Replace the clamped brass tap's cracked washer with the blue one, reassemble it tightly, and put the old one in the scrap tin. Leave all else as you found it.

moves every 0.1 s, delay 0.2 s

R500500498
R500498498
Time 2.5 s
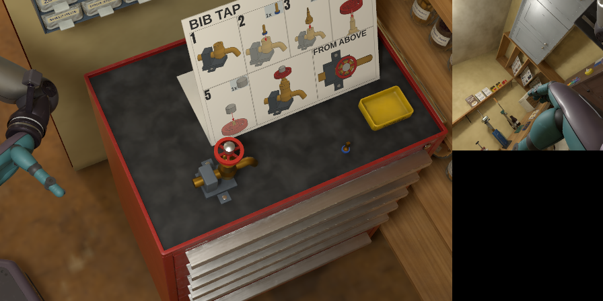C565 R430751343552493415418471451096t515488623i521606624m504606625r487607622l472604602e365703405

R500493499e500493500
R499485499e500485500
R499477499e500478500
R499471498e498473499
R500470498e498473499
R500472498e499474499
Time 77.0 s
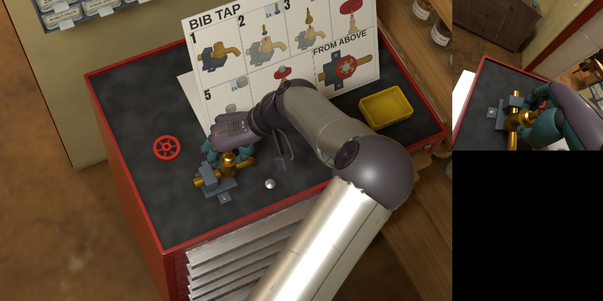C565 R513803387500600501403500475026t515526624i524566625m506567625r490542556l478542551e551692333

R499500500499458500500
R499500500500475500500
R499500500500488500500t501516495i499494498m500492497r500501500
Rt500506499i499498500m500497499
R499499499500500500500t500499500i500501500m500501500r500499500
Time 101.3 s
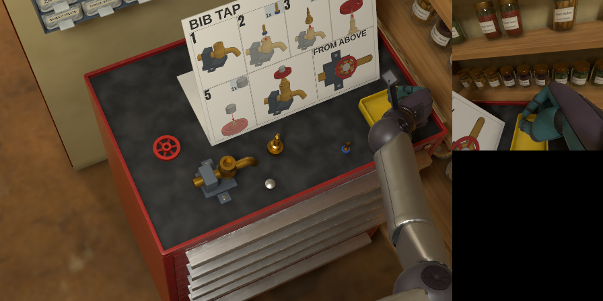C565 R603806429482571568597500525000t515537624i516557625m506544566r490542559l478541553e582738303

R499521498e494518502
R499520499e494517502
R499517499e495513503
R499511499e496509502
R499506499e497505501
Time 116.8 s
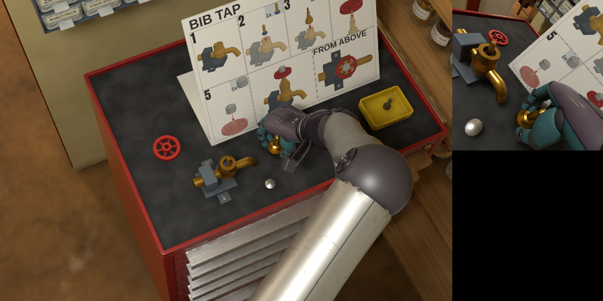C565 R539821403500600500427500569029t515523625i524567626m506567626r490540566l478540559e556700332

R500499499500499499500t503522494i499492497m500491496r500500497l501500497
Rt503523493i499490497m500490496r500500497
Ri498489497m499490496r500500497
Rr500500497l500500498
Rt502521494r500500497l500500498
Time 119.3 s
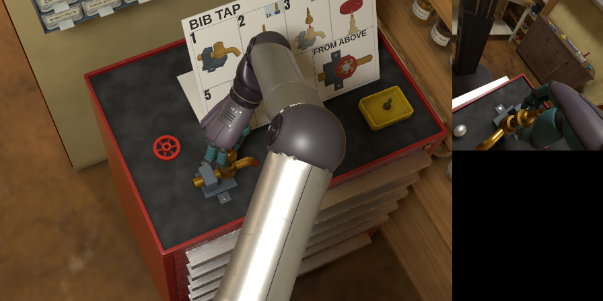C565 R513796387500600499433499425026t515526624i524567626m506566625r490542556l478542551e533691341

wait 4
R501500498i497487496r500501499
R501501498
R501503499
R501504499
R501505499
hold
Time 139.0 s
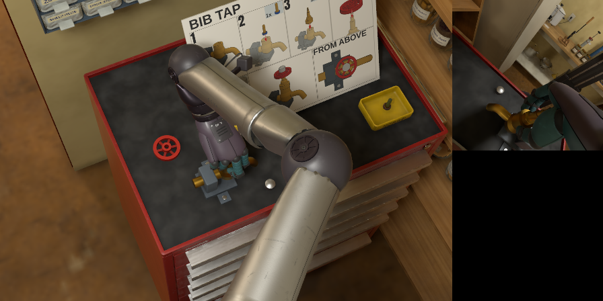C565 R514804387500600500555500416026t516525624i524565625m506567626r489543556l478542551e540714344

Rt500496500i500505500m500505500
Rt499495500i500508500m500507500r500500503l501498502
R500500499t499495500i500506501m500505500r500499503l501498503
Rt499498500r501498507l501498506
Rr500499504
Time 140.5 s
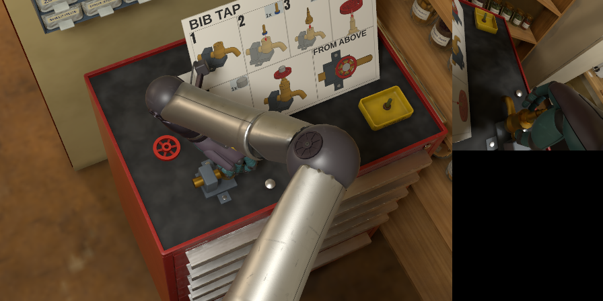C565 R513804387500600500599500488040t515519625i524574626m506574626r490541565l479539559e543704341

R500499499501437500500
R500499498501437500500
R500499498501437500500e530478470
R500499498500437500500
R500499498500437500500e530484467
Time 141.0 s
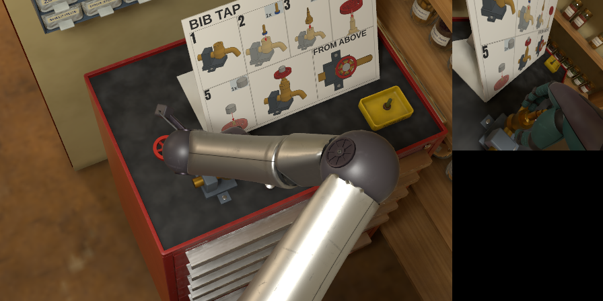C565 R513804387500600500565500576040t515519625i524574626m506574626r490540566l479539559e553692331

R501499499500437500500
R501499499501437501500
R501499499501438501500
R501499499500438501500
R501498500500437501500
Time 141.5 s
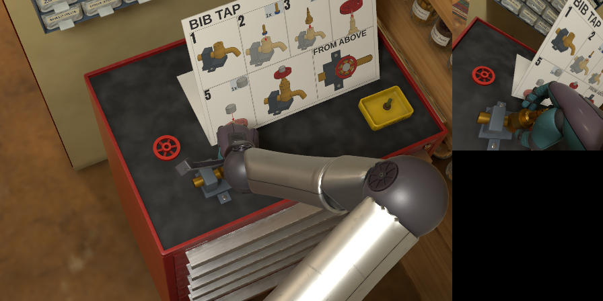C565 R513804387501600500473500596040t515519625i524574626m506574626r490540566l479539559e561684320

R501498500500437501500e485502515
R501498500500437501500
R502499500500437501500
R501499500499437500500
R501499501499438500500
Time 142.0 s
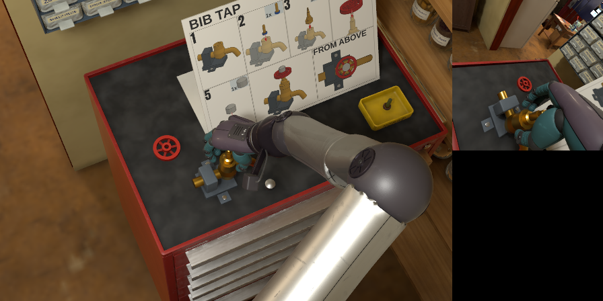C565 R513804387500600501405500530040t515519625i524574626m506574626r490540566l479539559e555685326

R500499501499442500500t500506500i500493500m500494500
R500499501499452500500
R500499501500465500500i500493500m500494500
R499499501500480500500t500505500i500492500m500494500
Rt500500499i500493499m500499499
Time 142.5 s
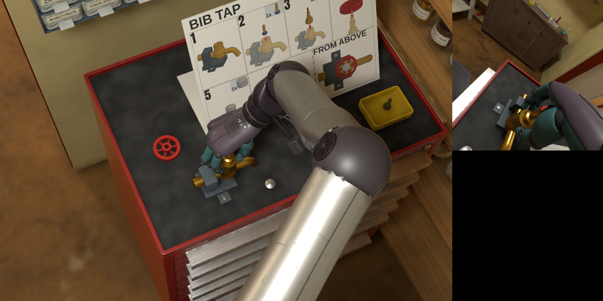C565 R514804387500600500413500451029t515524625i524568626m506569626r490540566l479539559e547696337

Rt500506498i499496498m500497498
Rt500515496i498493497m500494497r500500498l500501498
Rt500519495i498492497m500492497r500500497l501500497
Rt500516496i499492498m500493498
Rt500517496i499491498m500492498r500500497l501500497
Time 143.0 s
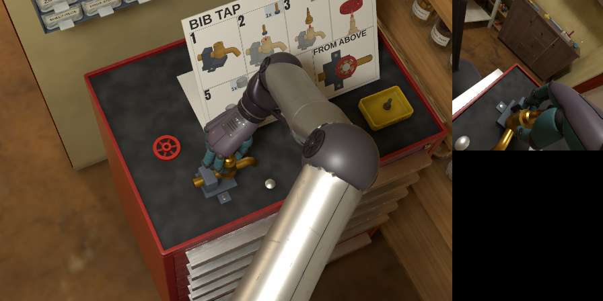C565 R514804387500600500417500444026t516526624i524566625m506567625r490540564l479539558e545697338

R499498500500504500500t500523493i498487496m499489496r500500497
R499498500500514500500t501530489i497484494m499486494l500500498
R499499500500528500500m499485494r500500497l500500498
R499498500501544500500t502530489i498483495l500500498
R499498500501555500500r500501497l500501498
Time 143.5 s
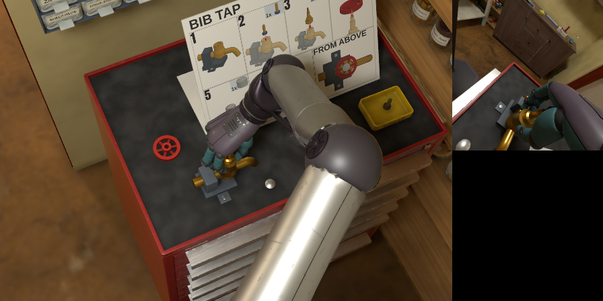C565 R514804387500600499410500457024t516527624i524565625m506567625r490540560l479539554e547695336

R499498500501562500500e519471473
R500498500500564500500
R500498500500564500500t502531488i496485494r500501499l500501499
R501498500500563500500
R501498500501563500500
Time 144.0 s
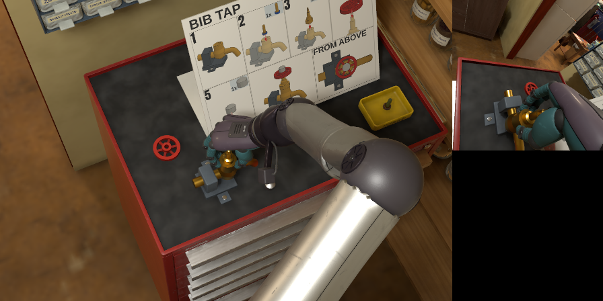C565 R513804387500600499411500545024t516526624i525564626m506566625r490541558l479540552e555684325

R502498500501564500500r499501499l500501499
R502498500501564499500e518516493
R502498500500563499500
R502498499500563499500r500502499e497521516
R502498499500563499500
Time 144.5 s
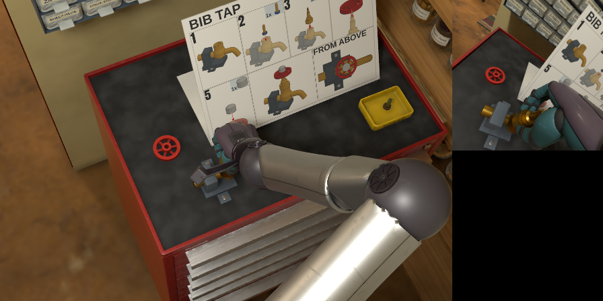C565 R513804387499600499489501599024t516526624i524564625m506567625r490542556l478542551e562686320

R502498499501563499500e476520531
R502498498500563499500
R502498498500563499500e470523531
R502498498499563499500
R502498497499563499500
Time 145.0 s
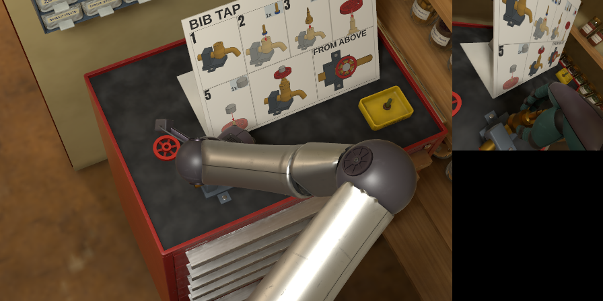C565 R513804388499600500576501565024t516526624i524564625m506567625r490543556l478542551e553695333

R501498497499563499500e476529522
R501498497499563499500
R501498497499563500500
R500498497499563500500
R500498496499559500500
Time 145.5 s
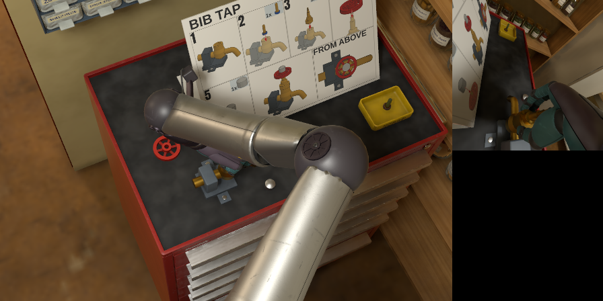C565 R513804388500600501596500473024t512527624i524564625m507567625r490543556l478542551e543707342

R499498495499549500500t509531489i497487496m499484494
R498497495499536500500t513531489m498483494
R497497495500520501500
R496497494500509501500t519531489i498490496m498482493
Rt521531488m498481492
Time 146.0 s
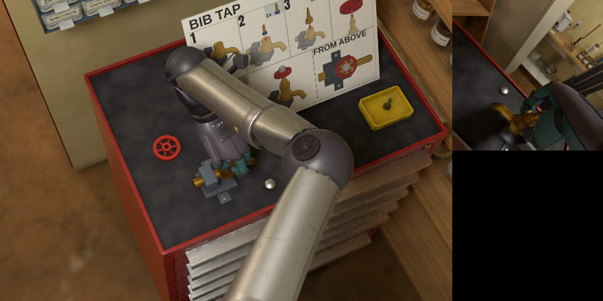C565 R515804388501600500558500418022t503527623i524560625m508569626r490543556l478542551e541715344

Rt522532488
hold
Rt514520495i497494498m499488496
R497498496500500501500t501503500i499498500m501498500
Rt498498500i499500500m501502500
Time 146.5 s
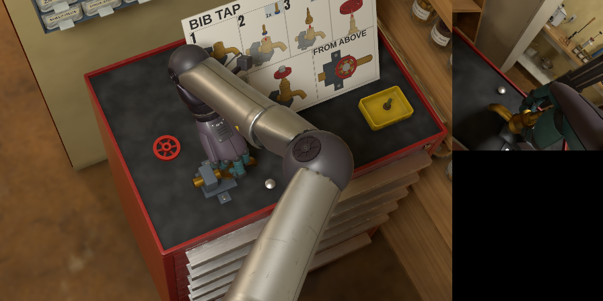C565 R514804388501600500556500417023t506527623i526561625m507569626r490543556l478542551e541715344

Rt499496500i499503500m501504500
R497497497t501493499i500509499m500508499r500499501l500499501
R499494500500501500500t506488500i499516499m499510500r500499502
R500487500t507492501i498517499m499506500r500498506l501498505e497488500
R501476500t507496501i497508500m499502500r500499504l501499504e498479498
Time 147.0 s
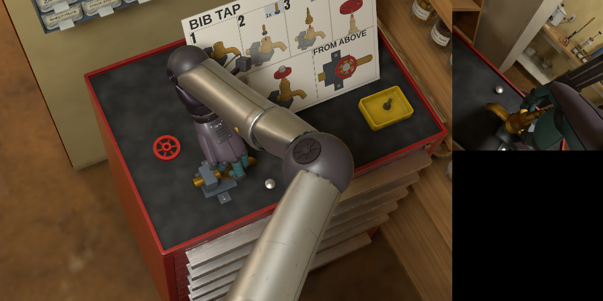C565 R513803387500600500556500417040t507519623i526571625m508576626r490542557l478541551e541715343

R499466498500498500500r500498507l501499506e497471497
R495459497500494500500t503501500i499497500r500499505e493463496
R488461496500487500500t502492500i500508501m500509500l500499504e489464497
R477471494500478500500t501490500i500509500m500510499r500500502l500500502e484470499
R466486494500467500500i500508500l500500501e480481503
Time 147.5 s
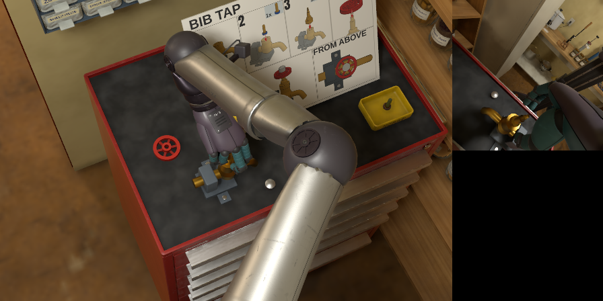C565 R512789387500600500561500421052t514514624i524580625m507580626r490540565l479539559e539701342

R457504497500456500500i500503500m499503500
R453518502500448500500
R455530509500444500500
R459537517500443500500
R466541523501443500500
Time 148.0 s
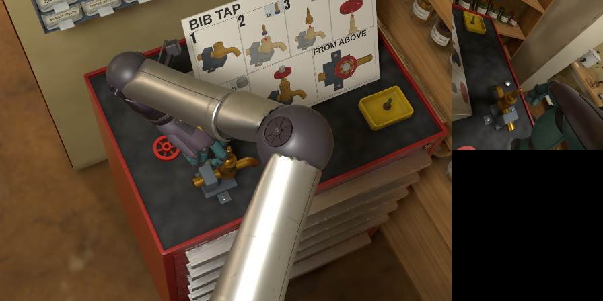C565 R494791387500600500597500476069t515505624i524589626m506588625r490540566l478539560e528697345

R471542527501445500500
R478538527501451500500e491518506
R484531524501460500500e498517504
R490522518501471501500e502512502
R495513512501482501500
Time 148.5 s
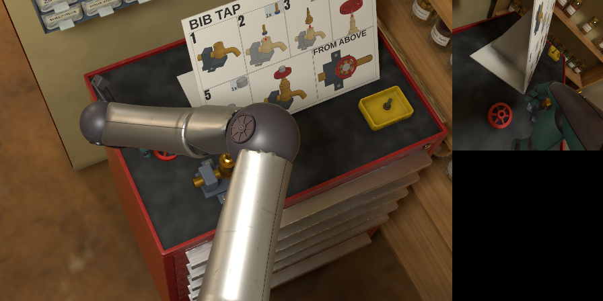C565 R481809398501600499585500552069t515505624i524589626m506588625r490540566l478539560e521704348

R499506506501491501500
hold
hold
R501499499500500500500
hold
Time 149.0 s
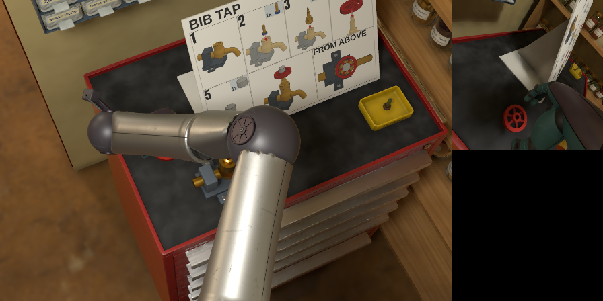C565 R479812401500600500575500566069t515505624i524589626m506588625r490540566l478539560e522705348

hold
R502503501
R503507502
R505513503
R505517503
R505519502
R504518502
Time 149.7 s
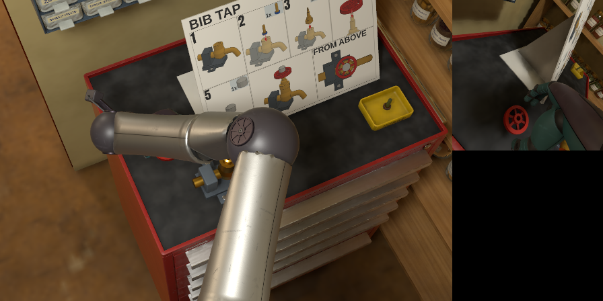C565 R481816403500600500575500566069t515505624i524589626m506588625r490540566l478539560e521708349

R503514501
R502510500t500506500i500496500m500495500
R501505499
R501502499500499500500t500506500i500496500m500495500
Rt500505500i500495500m501495500
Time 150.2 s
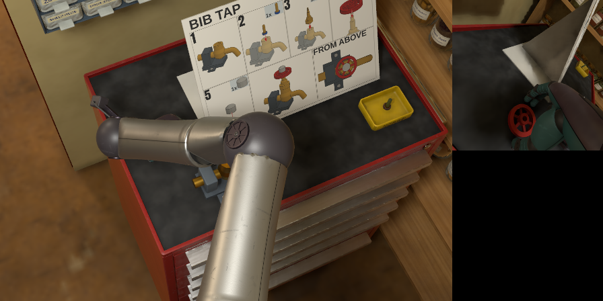C565 R482822403500600500575500566062t515509624i524586626m506585625r490540566l478539560e520712350

R500500499500500500500t500504500m501495500
Rt500504500i500495500m500495500
Rt500499500i500495500m500495500
Rt500503500i500499500m500498500
Rt501512499i500496499m500495499r500500498l500500498
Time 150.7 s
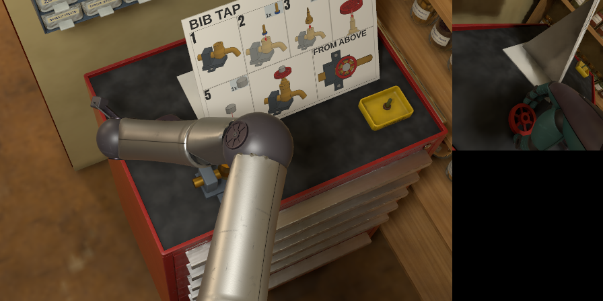C565 R482823403500600500575500566054t515512624i524580626m506581625r490540566l478539560e520712350

R500500499500499500500t502521497i499493499m500493498r500500497l501500497
Rt502523497i499490499m500490498
R501499499t501523496i499488499m500488498r500500497l501501497
Rt501522496r500500497
R501495499l500500498
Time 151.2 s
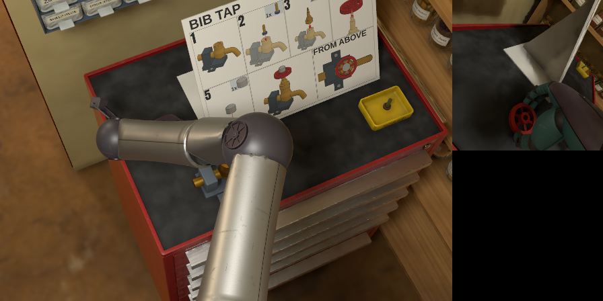C565 R481823403500600500574500567050t515515624i524580625m506580625r490540563l479539556e520712350

R502489498r500500497l500500498
R505477497
R510466494500499500500m499488497r500501497l500501498
R517454491500498500500e525464487
R523447487500496501500
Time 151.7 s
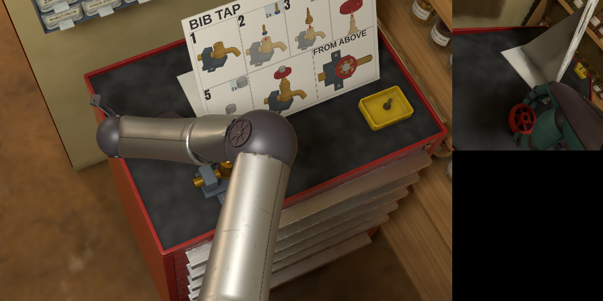C565 R483816403501600500574500567050t515515624i524580626m506580626r490540559l479540553e522707349

R530443484500496501500m500488497r500501498l500501498
R535444481500495500500
R540448478500496500500
R543454477500496500500r499502499e537457460
R544466476500496500500e534466461
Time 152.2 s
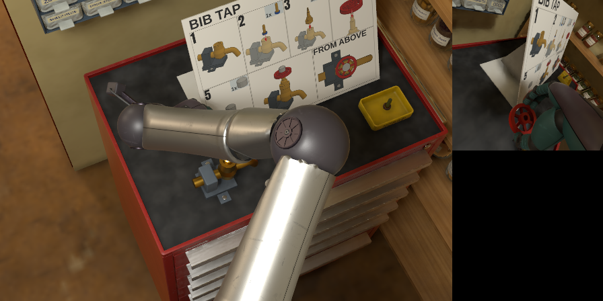C565 R496792396500600500570500572050t515515624i524580626m506580625r490542556l478542551e537685337

R541478478499496500500e528476466
R531492483e520486476
R521500488500498500500e513494486
R511505493e508501495
R505505497
